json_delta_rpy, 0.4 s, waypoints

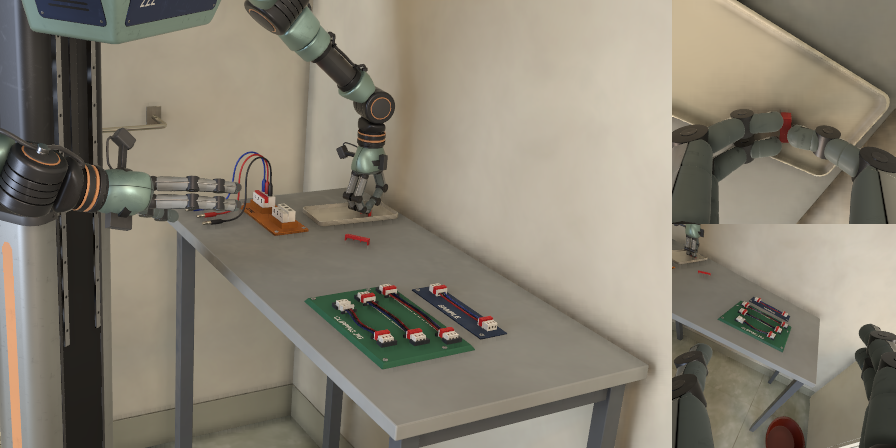R 246 -133 280, 47 83 -29, 83 -32 45, 126, tips 0 -75 146, 12 74 147, -12 74 147. L 156 689 14, 0 0 -100, 25 97 0, 3, tips 0 12 129, 12 -9 131, -12 -9 131. Base. Camera 930 -1233 736, -38 86 -34, 90 42 6

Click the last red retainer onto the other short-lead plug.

{"right": {"position": {"x": 0.3, "y": 0.2, "z": -0.1}}, "left": {"position": {"x": 4.2, "y": -9.1, "z": 25.0}, "rotation": {"roll": 5.7, "pitch": -1.3, "yaw": 1.0}, "grip": 0.00, "thumb": {"thumb_x": 0.0, "thumb_y": -4.0, "thumb_z": -2.7}, "index": {"index_x": 0.0, "index_y": 2.7, "index_z": -1.0}, "middle": {"middle_x": 0.0, "middle_y": 2.5, "middle_z": -0.9}}, "base": {"forward": 0.2, "left": 0.2, "turn_left": 0.0}}
